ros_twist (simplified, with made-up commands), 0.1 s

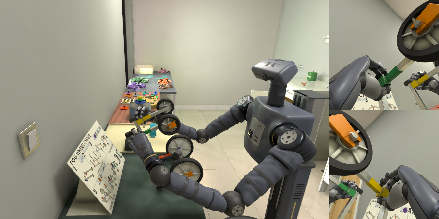R 682 -97 1097, 30 94 -14, 43 0 90, 18, tips 11 22 125, 25 55 125, 2 55 125, -10 43 56, -22 42 51. L 680 81 1097, 29 -95 -14, -43 0 -90, 18, tips 13 -26 124, 23 -59 125, 4 -59 126, -10 -43 56, -22 -42 51. Base. Camera 611 925 1523, -5 -94 -35, -100 5 1

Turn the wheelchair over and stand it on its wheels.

right_twist: {linear: {x: -0.022, y: -0.001, z: 0.032}, angular: {x: -0.01, y: -0.50, z: -0.04}}
right_gripper: {position: 0.003}
right_thumb: {thumb_x: 0.000, thumb_y: 0.000, thumb_z: 0.000}
right_index: {index_x: 0.000, index_y: 0.000, index_z: 0.000}
right_middle: {middle_x: 0.000, middle_y: 0.000, middle_z: 0.000}
right_ring: {ring_x: 0.000, ring_y: 0.000, ring_z: 0.000}
right_little: {little_x: 0.000, little_y: 0.000, little_z: 0.000}
left_twist: {linear: {x: -0.018, y: -0.001, z: 0.035}, angular: {x: 0.01, y: -0.50, z: 0.00}}
left_gripper: {position: 0.003}
left_thumb: {thumb_x: 0.000, thumb_y: 0.000, thumb_z: 0.000}
left_index: {index_x: 0.000, index_y: 0.000, index_z: 0.000}
left_middle: {middle_x: 0.000, middle_y: 0.000, middle_z: 0.000}
left_ring: {ring_x: 0.000, ring_y: 0.000, ring_z: 0.000}
left_little: {little_x: 0.000, little_y: 0.000, little_z: 0.000}
cmd_vel: {linear: {x: 0.000, y: 0.000}, angular: {z: 0.00}}
